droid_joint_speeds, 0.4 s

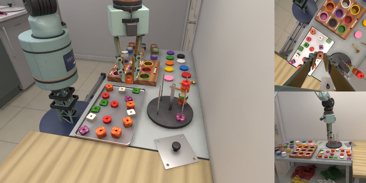R joints 34 34 108 0 38 31, 631 -404 1015, -1 0 -100, 90 43 -1, 31. Torso joints 153. Camera 768 -981 1365, -14 79 -59, 98 18 1

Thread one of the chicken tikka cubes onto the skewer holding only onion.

[-0.06, 0.10, -0.45, 0.02, 0.36, -0.70, 0.84, 0.000]
